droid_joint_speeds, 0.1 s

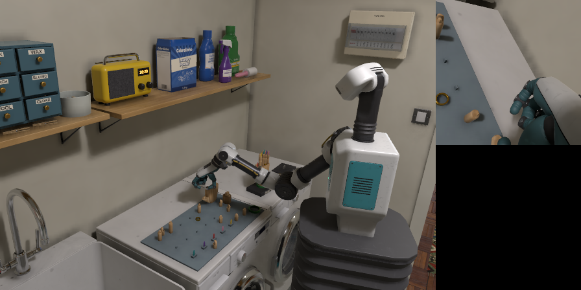R joints 33 16 82 24 -79 -18, 595 -324 967, 0 -4 -100, 96 27 -1, 20, tips 17 22 107, 17 71 107, 6 44 74, -10 40 66, -22 40 59. Torso joints 430. Base. Camera 179 1122 1761, 22 -91 -35, -97 -25 3

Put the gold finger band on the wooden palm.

[0.06, -0.20, -0.15, 0.29, -0.10, -0.68, 0.80, 0.000, 0.000, 0.000, 0.000, 0.000, 0.000, 0.000, 0.000, 0.000, 0.000, 0.000, 0.000, 0.000, 0.000, 0.000, 0.000, 0.000, 0.000, 0.00]
